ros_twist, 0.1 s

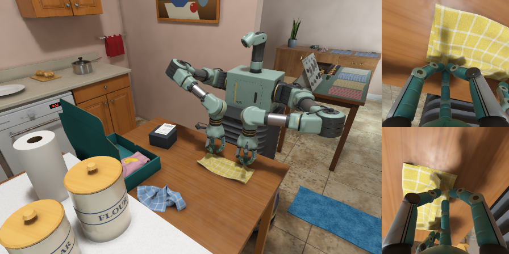R 412 -12 48, 0 0 -100, -97 25 0, 19, tips 0 -18 147, 15 9 146, -15 9 146. L 404 154 47, 0 0 -100, 76 -65 0, 4, tips 0 10 146, 9 -5 147, -9 -5 146. Base. Camera 1215 463 710, -69 -53 -50, -61 80 -1

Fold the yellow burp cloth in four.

right_twist: {linear: {x: 0.027, y: -0.001, z: -0.013}, angular: {x: 0.00, y: 0.00, z: 0.00}}
right_gripper: {position: 0.024}
right_thumb: {thumb_x: 0.000, thumb_y: 0.000, thumb_z: 0.000}
right_index: {index_x: 0.000, index_y: 0.000, index_z: 0.000}
right_middle: {middle_x: 0.000, middle_y: 0.000, middle_z: 0.000}
left_twist: {linear: {x: -0.001, y: 0.000, z: -0.011}, angular: {x: 0.00, y: 0.00, z: 0.00}}
left_gripper: {position: 0.004}
left_thumb: {thumb_x: 0.000, thumb_y: 0.000, thumb_z: 0.000}
left_index: {index_x: 0.000, index_y: 0.000, index_z: 0.000}
left_middle: {middle_x: 0.000, middle_y: 0.000, middle_z: 0.000}
cmd_vel: {linear: {x: 0.000, y: 0.000}, angular: {z: 0.00}}
